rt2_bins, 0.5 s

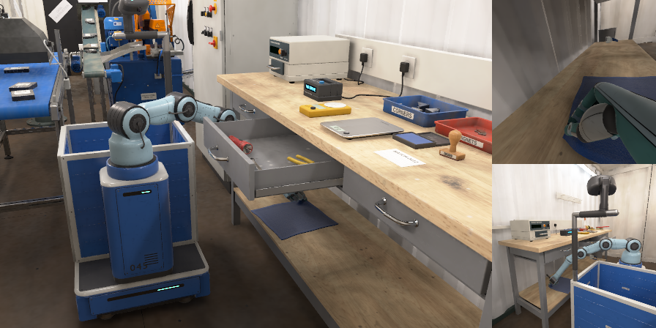R 21 872 281, -6 66 -75, 99 10 1, 0, tips 20 49 149, 19 67 150, 8 53 75, -12 51 66, -26 50 61. Camera 1983 -121 1301, -88 30 -36, 32 95 0

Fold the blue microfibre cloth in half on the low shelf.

0 132 67 167 186 143 128 255 128 128 128 128 128 128 128 128 128 128 128 128 128 128 128
